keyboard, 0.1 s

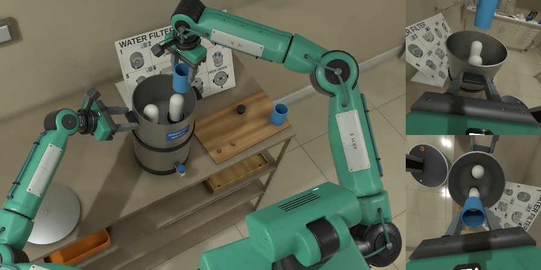R 42 978 839, 0 100 1, -75 -1 66, 52. L -107 1099 756, 76 46 45, 51 0 -86, 50. Base. Camera 1374, 8 84 54, 100 -10 0

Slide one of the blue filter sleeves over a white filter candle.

R> a3 f11 s2 q1 x10 L> x10
